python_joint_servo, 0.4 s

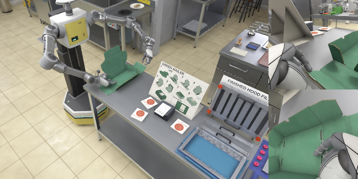R joints 76 53 -112 107 62 8 125, 579 -25 44, -36 90 -23, 77 15 -61, 64, tips 10 -4 133, 19 104 135, 7 47 80, -12 43 72. L joints 37 65 -40 88 114 -43 -12, 663 326 47, -11 -55 -83, -89 43 -16, 29, tips 15 -19 122, 16 -82 123, 7 -47 80, -11 -43 71. Torso joints 746. Base. Camera 1723 -946 1245, -50 54 -68, 73 68 -1
right.servo_j([1.327, 0.924, -1.961, 1.865, 1.085, 0.143, 2.179])
right.gripper.move(0.064)
right.move_thumb(0.010, -0.004, 0.133)
right.move_index(0.019, 0.104, 0.135)
right.move_middle(0.007, 0.047, 0.080)
right.move_ring(-0.012, 0.043, 0.072)
left.servo_j([0.647, 1.136, -0.705, 1.542, 1.989, -0.758, -0.211])
left.gripper.move(0.029)
left.move_thumb(0.015, -0.019, 0.122)
left.move_index(0.016, -0.082, 0.123)
left.move_middle(0.007, -0.047, 0.080)
left.move_ring(-0.011, -0.043, 0.071)
torso.move(0.746)
base.move(0.000, 0.000, 0.000)

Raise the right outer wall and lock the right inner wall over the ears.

right.servo_j([1.358, 0.889, -2.058, 1.837, 1.102, 0.223, 2.240])
right.gripper.move(0.080)
right.move_thumb(0.009, -0.012, 0.131)
right.move_index(0.008, 0.119, 0.130)
right.move_ring(-0.011, 0.048, 0.077)
left.servo_j([0.533, 1.106, -0.635, 1.511, 2.074, -0.607, -0.135])
left.move_thumb(0.015, -0.020, 0.122)
left.move_index(0.016, -0.082, 0.124)
torso.move(0.744)
